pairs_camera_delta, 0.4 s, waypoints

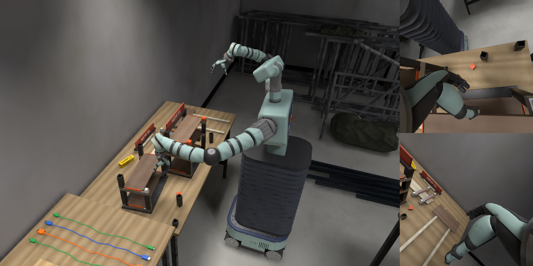R 134 -417 2055, -1 81 58, -94 -20 27, 81, tips 13 -10 103, 18 89 104, 3 90 105. L -225 218 1641, -53 79 30, -75 -27 -60, 44, tips 12 -11 104, 18 -67 105, 3 -68 105. Base. Camera 1336, 1 -81 -59

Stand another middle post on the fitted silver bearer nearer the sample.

R: position x=+0 y=+0 z=+0 | L: position x=+27 y=+27 z=-3 rotation rx=+5.9 ry=-19.2 rz=-22.2 grip=+1 thumb thumb_x=+0 thumb_y=+0 thumb_z=+0 index index_x=+0 index_y=+0 index_z=+0 middle middle_x=+0 middle_y=+0 middle_z=+0 | base forward=+0 left=+0 turn_left=+0.0
